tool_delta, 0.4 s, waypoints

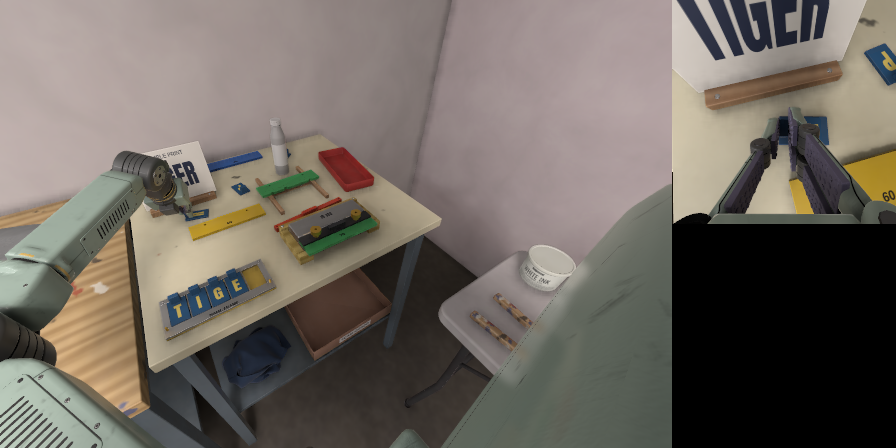R -428 482 612, -18 82 55, 95 0 31, 10. Camera 516, 0 66 75, 100 0 0

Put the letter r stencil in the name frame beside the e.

R496512468492495511490
